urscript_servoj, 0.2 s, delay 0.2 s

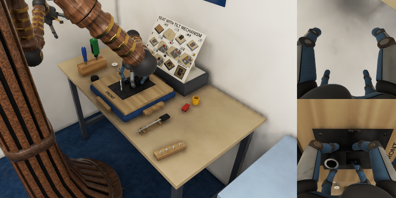R joints 21 39 -91 83 40 -84 -70, 546 60 889, -2 0 -100, -71 70 1, 74, tips 0 -45 178, 42 -3 177, -4 49 178, -48 5 177. L joints 41 -7 20 119 1 -65 11, 362 773 1088, 35 66 -67, -17 -65 -74, 195, tips 0 110 179, 110 0 179, 0 -110 179, -110 0 179. Torso joints 624. Base. Camera -158 -1012 1772, 47 62 -62, 79 -61 -2
servoj([0.3643, 0.6722, -1.5905, 1.4438, 0.6913, -1.4614, -1.2221]) # right
rq_move(158) # right
set_thumb([0.000, -0.045, 0.178]) # right
set_index([0.042, -0.003, 0.177]) # right
set_middle([-0.004, 0.049, 0.178]) # right
set_ring([-0.048, 0.005, 0.177]) # right
servoj([0.7116, -0.1145, 0.3511, 2.0846, 0.0141, -1.1331, 0.1958]) # left
rq_move(0) # left
set_thumb([0.000, 0.110, 0.179]) # left
set_index([0.110, 0.000, 0.179]) # left
set_middle([0.000, -0.110, 0.179]) # left
set_ring([-0.110, 0.000, 0.179]) # left
set_torso([0.624])
set_base([0.000, 0.000, 0.0000])

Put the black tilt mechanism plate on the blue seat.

servoj([0.3663, 0.6760, -1.5867, 1.4564, 0.6952, -1.4725, -1.2193]) # right
rq_move(178) # right
set_thumb([-0.001, -0.026, 0.170]) # right
set_index([0.020, 0.015, 0.167]) # right
set_middle([0.014, 0.023, 0.168]) # right
set_ring([-0.025, -0.016, 0.168]) # right
servoj([0.7118, -0.1149, 0.3514, 2.0844, 0.0149, -1.1324, 0.1954]) # left
set_base([0.000, 0.000, 0.0003])
